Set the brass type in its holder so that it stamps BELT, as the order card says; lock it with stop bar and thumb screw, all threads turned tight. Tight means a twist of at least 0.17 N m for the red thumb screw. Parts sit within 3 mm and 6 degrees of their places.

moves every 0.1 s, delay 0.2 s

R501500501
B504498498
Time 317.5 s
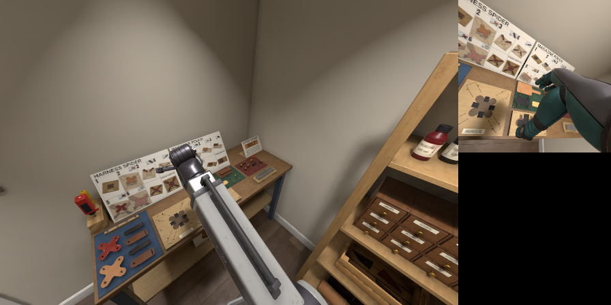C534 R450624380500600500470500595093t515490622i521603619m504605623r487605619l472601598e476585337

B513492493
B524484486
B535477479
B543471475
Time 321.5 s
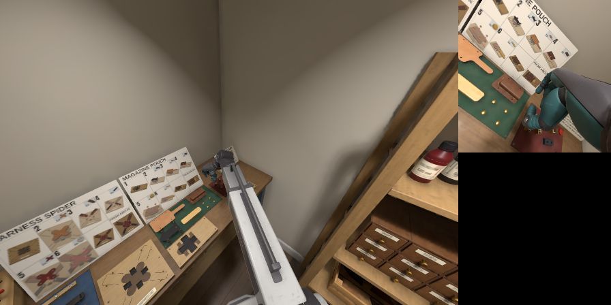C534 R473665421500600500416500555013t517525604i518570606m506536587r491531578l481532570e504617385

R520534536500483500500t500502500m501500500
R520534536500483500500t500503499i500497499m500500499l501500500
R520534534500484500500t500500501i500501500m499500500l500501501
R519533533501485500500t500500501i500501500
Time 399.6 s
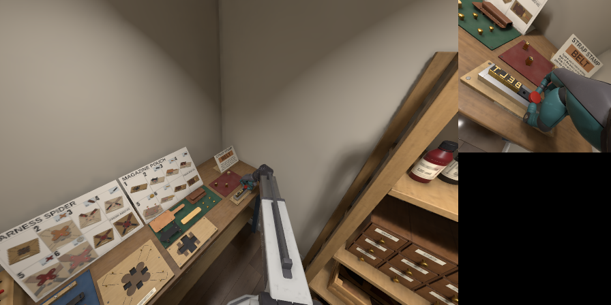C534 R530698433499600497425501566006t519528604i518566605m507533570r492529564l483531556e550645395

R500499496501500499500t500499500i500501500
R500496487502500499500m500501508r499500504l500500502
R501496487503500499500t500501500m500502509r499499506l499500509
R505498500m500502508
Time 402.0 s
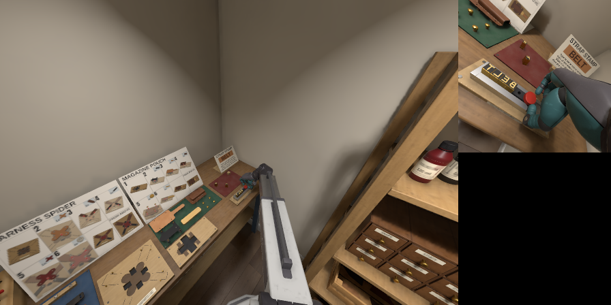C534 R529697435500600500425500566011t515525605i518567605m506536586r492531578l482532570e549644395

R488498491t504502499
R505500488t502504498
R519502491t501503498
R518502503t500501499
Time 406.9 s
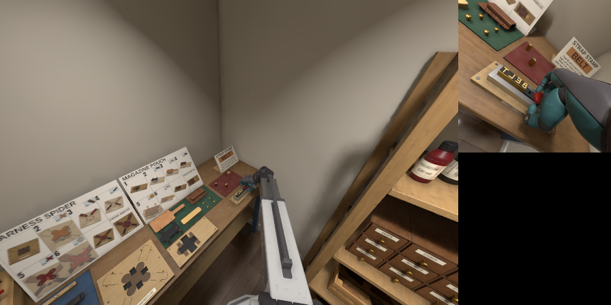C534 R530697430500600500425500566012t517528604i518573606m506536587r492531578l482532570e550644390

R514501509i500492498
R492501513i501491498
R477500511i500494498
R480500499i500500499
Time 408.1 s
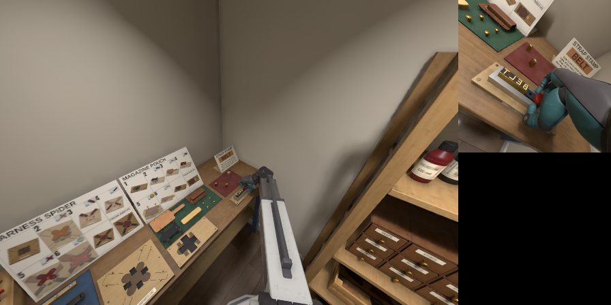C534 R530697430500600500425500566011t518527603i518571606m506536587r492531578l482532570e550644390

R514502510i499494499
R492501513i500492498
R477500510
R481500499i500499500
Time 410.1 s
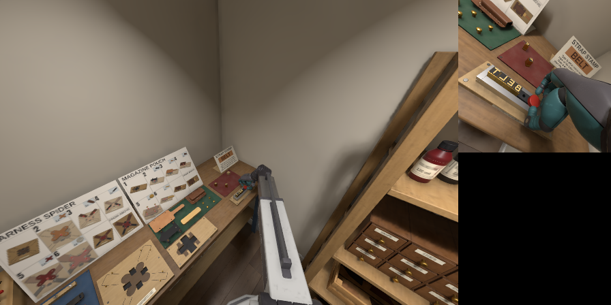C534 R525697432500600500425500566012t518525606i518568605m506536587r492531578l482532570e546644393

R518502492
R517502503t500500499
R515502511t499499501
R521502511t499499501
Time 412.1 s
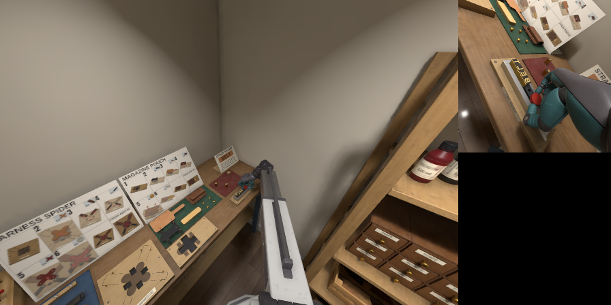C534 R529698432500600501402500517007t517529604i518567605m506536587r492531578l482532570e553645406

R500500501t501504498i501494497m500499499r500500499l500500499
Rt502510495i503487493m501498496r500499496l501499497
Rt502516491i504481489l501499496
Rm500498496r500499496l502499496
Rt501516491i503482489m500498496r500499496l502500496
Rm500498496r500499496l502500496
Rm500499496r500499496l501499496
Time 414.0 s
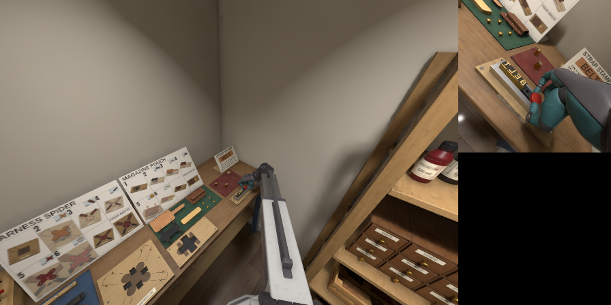C534 R530698432500600499416500554001t515532604i522564605m507532570r492529565l483531557e551645396

R501499500500523499500
R501499500500523500500
R501499500501522500500
R501499500501522500500t507516491r499500498
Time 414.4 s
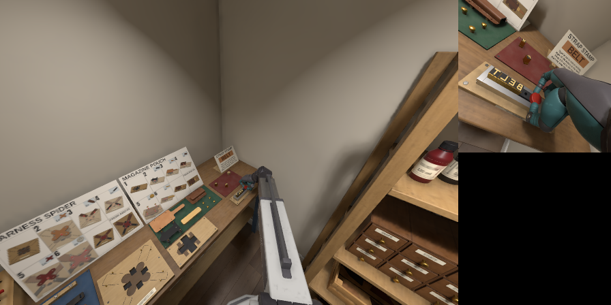C534 R530698432500600499438501578001t515532604i522564605m507532570r492529564l483531557e547645389

R501499500500522500500
R501499500500522500500
R501499500500520500500
R501499499500515500500
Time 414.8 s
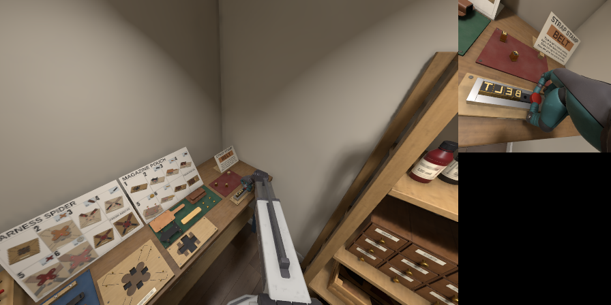C534 R530698432500600500465500594001t515532604i522564605m507532570r492529564l483531557e541645383

R500499499500510499500
R500499499500508499500t509516491
R500499499500508500500
R501499500500508500500
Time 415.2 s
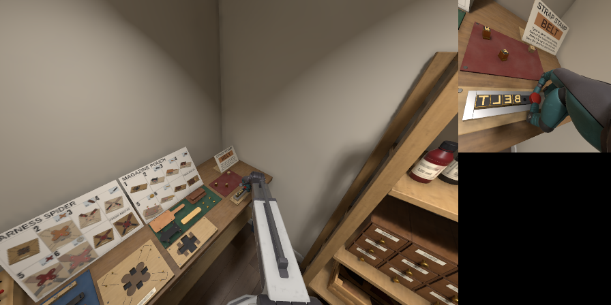C534 R530698432500600500482500598001t514532604i522564605m507532570r492529564l483531557e537645381

R501499500500506500500
hold
Rt510517490i500482489
R499499499500501500500
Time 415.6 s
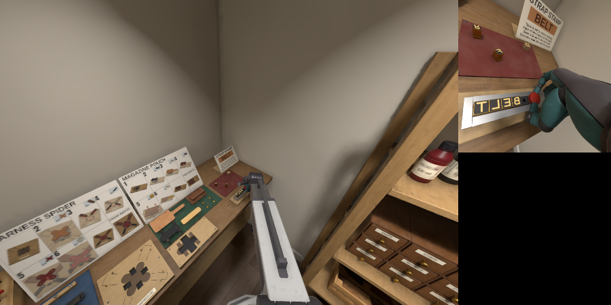C534 R530698432500600500489500599001t515532604i522564605m507532570r492529564l483531557e536644380

hold
Ri503485492
R499500500500500500500
hold
hold
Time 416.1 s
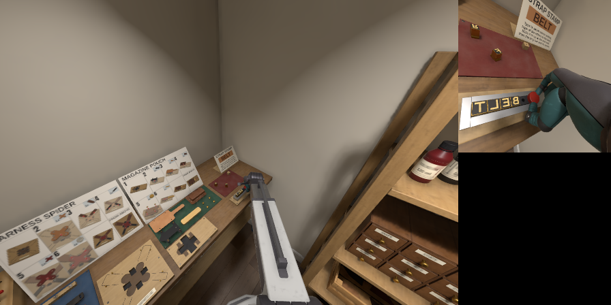C534 R530698432500600500490500599001t517532604i518564605m507532570r492529564l483531557e536644380

hold
Rt505512495i501489495r500500499
Rt501503499i500497499r500500499
Rt500499500i500501500r499500500
Rr499500500
R499500500t501499500i500501500r500500499
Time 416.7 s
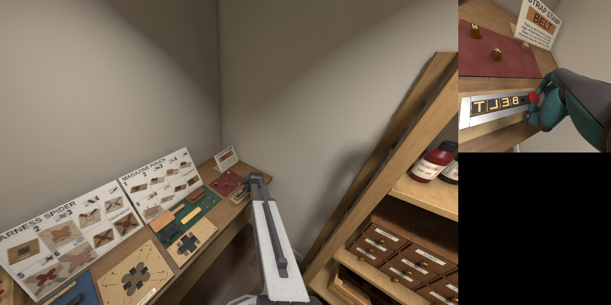C534 R531698432500600500490500599002t517531605i518565605m507532570r492529564l483531557e536644380

Rt501499500r500500499
Rt501496500i500503500
Rt501495500
hold
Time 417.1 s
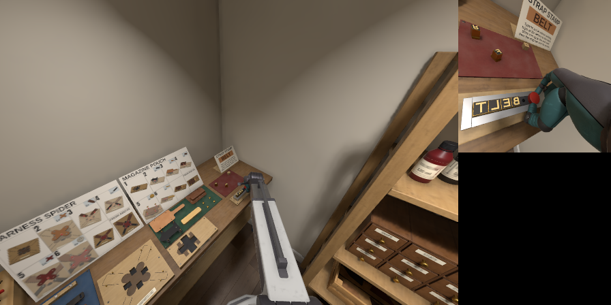C534 R530698432500600500490500599006t517529605i518567605m507532570r492528564l483531557e536644380

Rt500499500m500501507r500500503l500500505
R500498500i499500500m500502509r500499506
R499490500t499501499m500502509r500502509l500500506
R498483499499498500500m500503509r500501506l500501508
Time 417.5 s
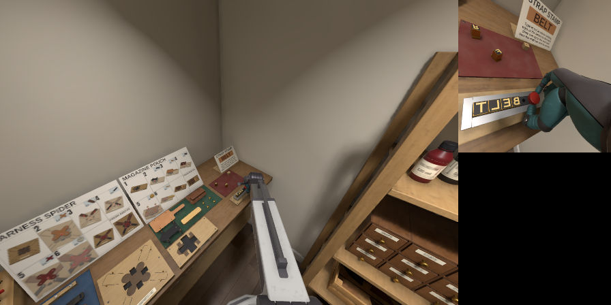C534 R530697432500600500490500599011t518526605i518569605m507534577r492528569l482531561e536644380

R501480497499490500500m500502507r499503507
R506479495500482500500m500501503l500501506
R510476493500475500500m500501503l500501502
R511472492500471500500l500501502
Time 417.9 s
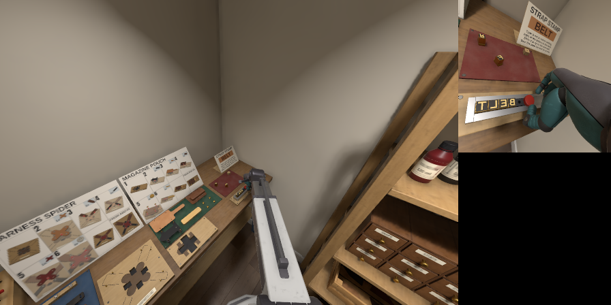C534 R531689430500600500477500597011t517526604i518569605m507536584r491531576l482532568e539637380

R511471492499470500500l500501502
R510471492499471500500m499500502
R509475493499475501500
R507481495499480501500l500500501
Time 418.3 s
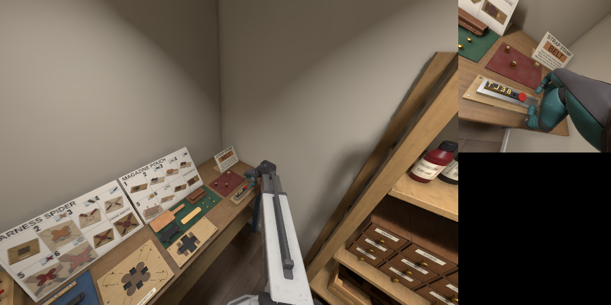C534 R536676426501600500435501576011t517526604i518569605m506536586r491531578l482533569e550627383

R504490498
R501498500499497500500
R500500501
hold
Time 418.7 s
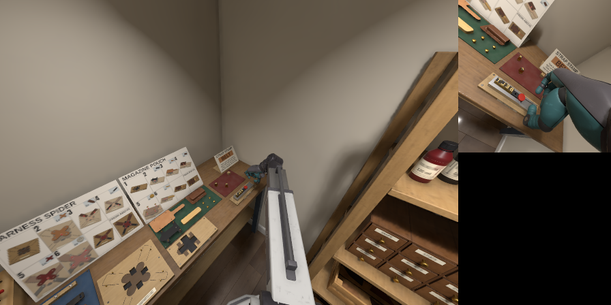C534 R537672425501600500425501566011t517526604i518569605m506536587r491531578l482532570e555623385

hold
hold
hold
R499501501
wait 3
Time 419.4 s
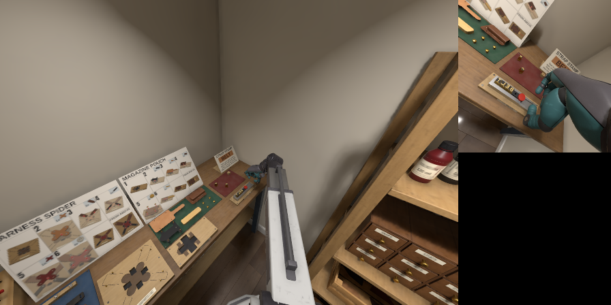C534 R537672425501600499425501566011t517526604i518569605m506536587r491531578l482532570e555623386

hold
hold
hold
hold
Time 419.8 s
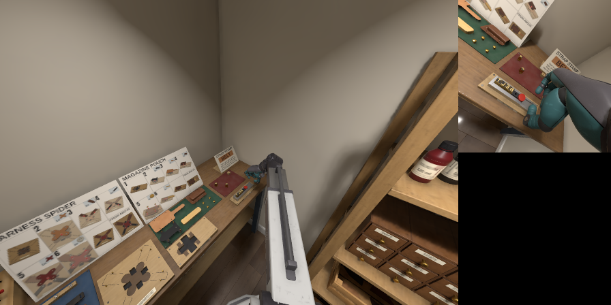C534 R537672425501600499425501566011t517526604i518569605m506536587r491531578l482532570e555623386

hold
hold
hold
hold
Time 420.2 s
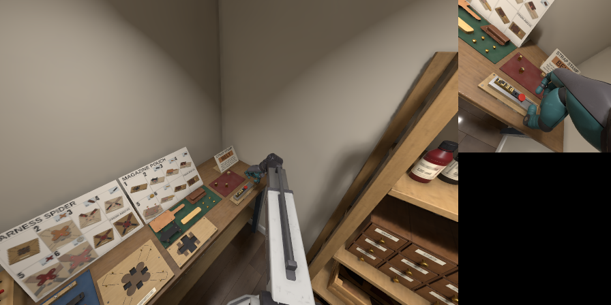C534 R537672425501600499425501566011t517526604i518569605m506536587r491531578l482532570e555623386

done
